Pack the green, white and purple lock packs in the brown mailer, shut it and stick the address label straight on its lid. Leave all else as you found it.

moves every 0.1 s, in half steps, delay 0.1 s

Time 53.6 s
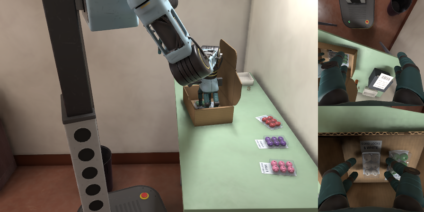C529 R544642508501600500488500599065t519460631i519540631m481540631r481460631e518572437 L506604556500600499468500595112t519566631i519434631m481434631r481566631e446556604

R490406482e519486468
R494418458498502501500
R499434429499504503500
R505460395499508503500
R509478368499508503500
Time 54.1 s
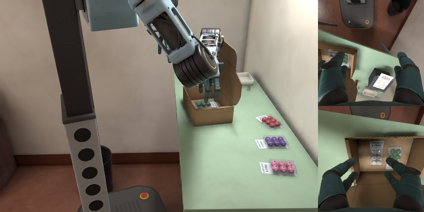C529 R543625500501600501489500599065t519459631i519541631m481541631r481459631e520569428 L506604557500600499468501595112t519566631i519434631m481434631r481566631e446556604

R514490352498510501500
R516494347498510501500
R519498350500510500500
R527500360500508500500
R547506383498506501500
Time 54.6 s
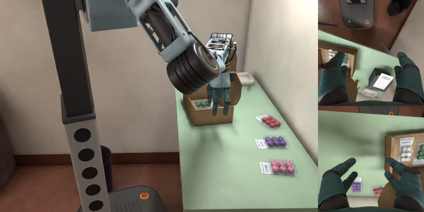C529 R547623470500600501496499600065t519459631i519541631m481541631r481459631e516561402 L506603556500600499468500595112t519566631i519434631m481434631r481566631e446556604

R569510409498506501500
R599518443
R623524469
R639530487499502498500
R642530497499502498500
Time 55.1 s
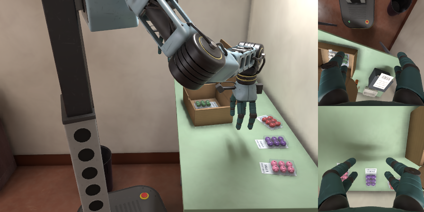C529 R566627454499600500499500600065t519459631i519541631m481541631r481459631e517554395 L506603556500600500468500595112t519566631i519434631m481434631r481566631e446556604

R633528500
R616524501499502498500
R587518500
R559512501
R532506502
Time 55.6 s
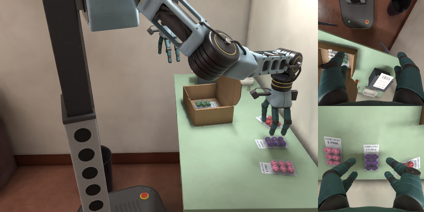C529 R591632454499600501501499600065t519459631i519541631m481541631r481459631e528557413 L506604556500600500468500595112t519566631i519434631m481434631r481566631e446556604

hold
hold
hold
hold
hold
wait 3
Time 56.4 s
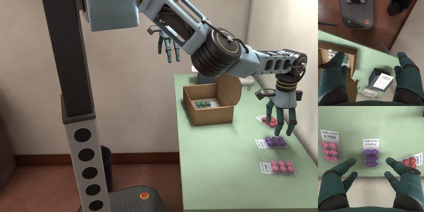C529 R594633454500600500501500600065t519459631i519541631m481541631r481459631e531557416 L506604556500600500468500595112t519566631i519434631m481434631r481566631e446556604

R496506501
R496514501
R497528499
R497538499
R497546499
R497548499
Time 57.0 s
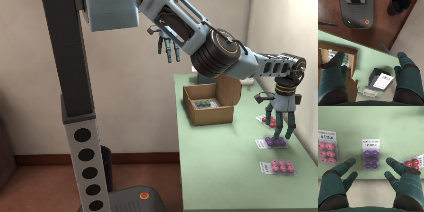C529 R594637454500600500501500600065t519459631i519541631m481541631r481459631e531558418 L506604556500600500468500595112t519566631i519434631m481434631r481566631e446556604

R497544499499502498500
R497536499
R497526499
R498516501
R498508501
